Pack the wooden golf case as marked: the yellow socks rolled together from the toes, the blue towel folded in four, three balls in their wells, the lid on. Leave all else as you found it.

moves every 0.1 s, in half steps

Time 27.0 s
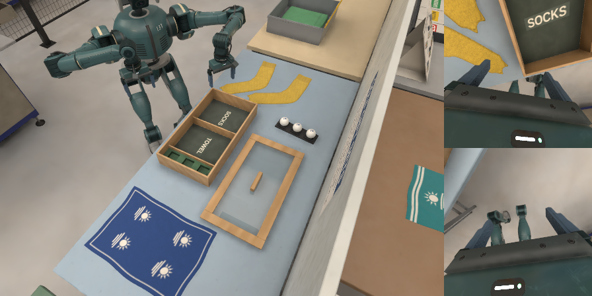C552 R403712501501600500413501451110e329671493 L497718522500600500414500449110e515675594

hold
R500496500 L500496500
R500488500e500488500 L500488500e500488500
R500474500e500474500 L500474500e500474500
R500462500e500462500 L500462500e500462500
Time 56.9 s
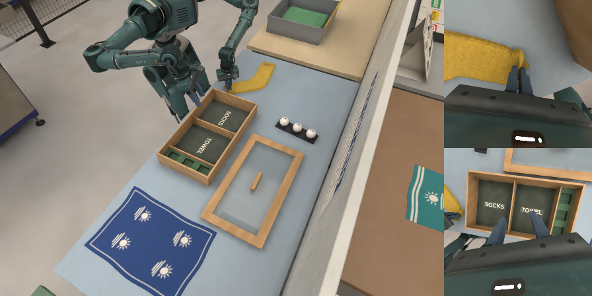C552 R475691460542590493484500401049e380654480 L506750544507600500403507477004e533669608

L499508503502500503500
L502496503500500512490
L507480505497500520500
L514466504493500527500e525492541
L518458503491500533500
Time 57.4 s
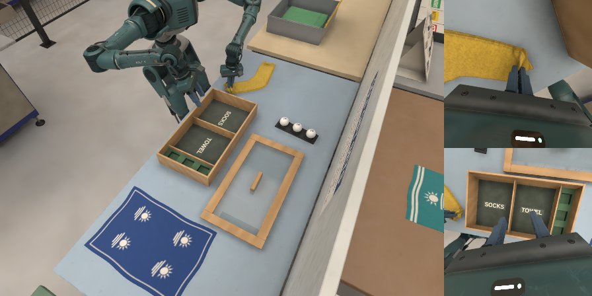C552 R475690460542590494484500401049e380654480 L508745545491600497403491478004e536669613

L525462504492498534500
L530472504493498536500
L531484505491500537500
L531492505490500535500
L528500505492500534500
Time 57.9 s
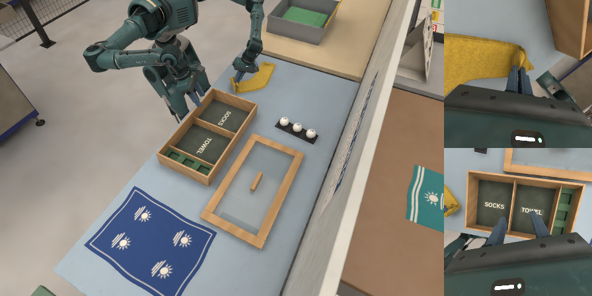C552 R475691460542590493484500401049e380653480 L516740547459590489412457479004e541673626

L528506505492500534500
L525514504492500534500
L524522505492500534500
L518524503494500529500
L513522502494500522516
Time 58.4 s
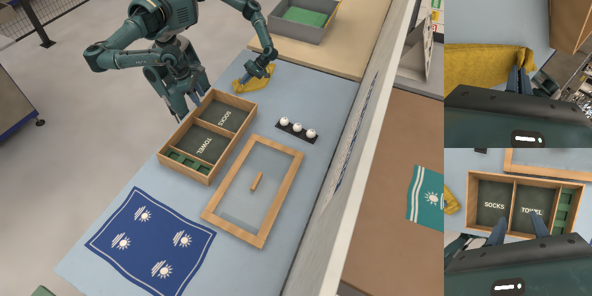C552 R475691460542590493484500401049e380653480 L522745548433573484429431483005e537684627

L507512501495500512500
L502504499
hold
L501498502501500497500
L513490502504500491500
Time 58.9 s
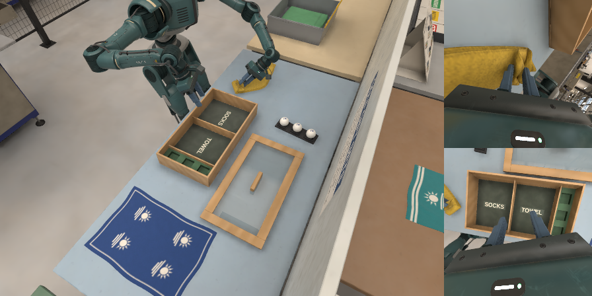C552 R475691460542590493484500401049e380653480 L523745549432571483431430484020e536686626

L523480503505500481503
L520478503506500474500
L512480500507500468504e518456508
L502486496508500466500e515456498
L497490495508500466505e510460494
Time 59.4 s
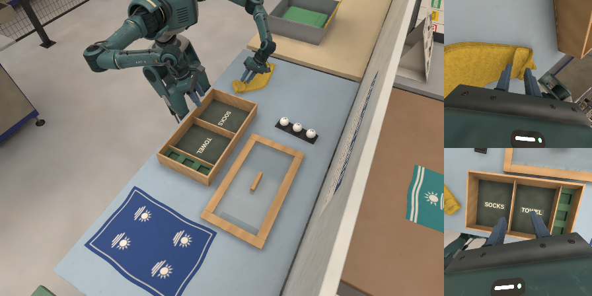C552 R475691460542590493484500401049e380653480 L527740548454588488414453480031e540676627

L490494494509500467500e505464485
L487494494507500468504
L486494492508500466500
L488494491508500466505
L487492489509500467500
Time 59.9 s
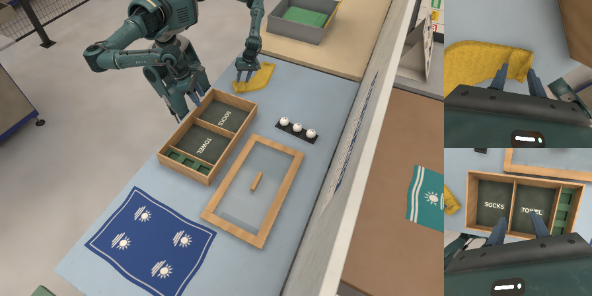C552 R475691460542590493484500401049e380653480 L523738546484599495404484477041e541667622

L488492491508500470500
L490494494505500476500
L494496497503500485500
hold
L500500500502500499500
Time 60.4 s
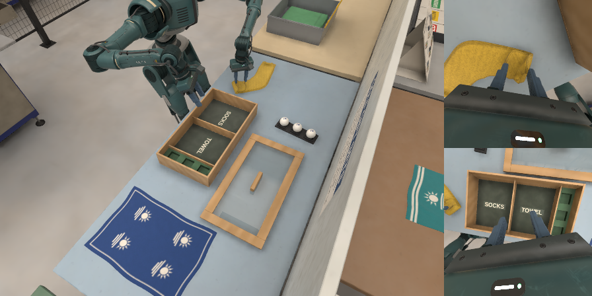C552 R475691460542590493484500401049e380653480 L522737544500600499403500477041e539662616

L500502500
hold
hold
hold
L497504502501500493500
L490508503504500486500
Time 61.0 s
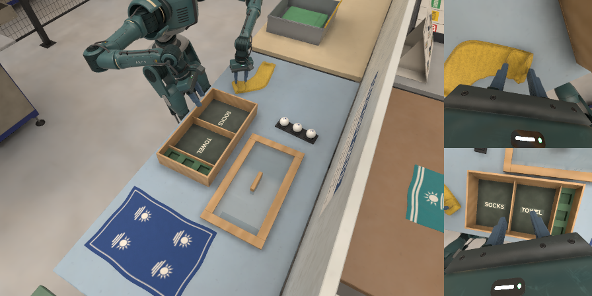C552 R475691460542590493484500401049e380653480 L521738545502600500403502477041e538662615

L484512504506500478500
L480516505507500473500
L480518505505500469500e473488453
L480520505507500468500
L485520506507500473500
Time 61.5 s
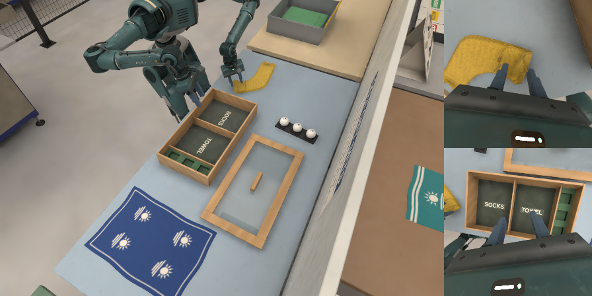C552 R475691460542590493484500401049e380654480 L516742546527596506407528477041e532660605

L490522503506500478500
L498528504503500482500
L504530502504500486492
L505522501
L504512500501500497488
